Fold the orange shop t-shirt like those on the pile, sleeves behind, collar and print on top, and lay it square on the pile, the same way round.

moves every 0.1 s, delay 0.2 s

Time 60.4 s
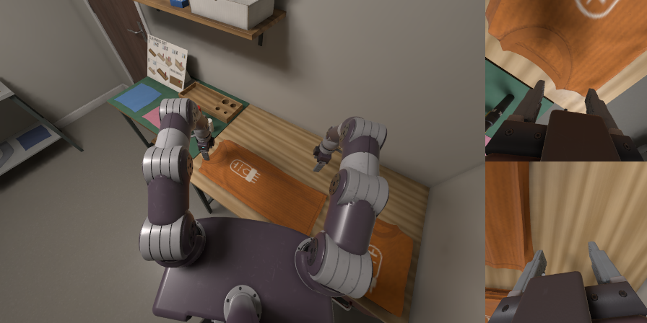C557 R598697376500600500532500595072e581589331 L458697391500600500495500400070e460585346

R479499499500519500500 L522499477500490500500
R479499499500519500500 L521499478500489499500
R479499500500519500500 L520499478499489499500
R479499500500519500503 L520500478499490500500
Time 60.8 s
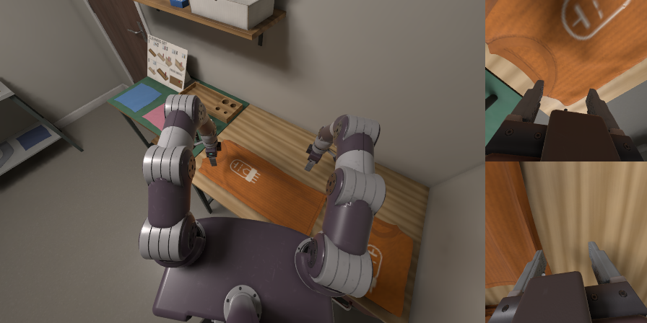C557 R590697377500600500554500584072e577587332 L466697383499600501509501400073e465581345

R479500500500519500500 L520500479500490500503
R479500500500520500500 L520500479500490500500
R479500500500520500500 L520500478500490499500
R479499500500519500500 L520499479500490499500
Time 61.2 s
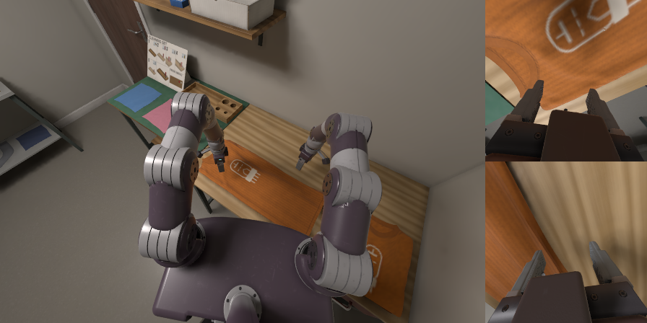C557 R581698377501600500577499563075e570586333 L476697374499600501526501403076e473578341

R479499500500519500500 L519500479499489500500
R479499500500519501503 L519500480499489500500
R479500500500519501500 L519500479500490500503
R479500500500519500500 L519500480500490500500
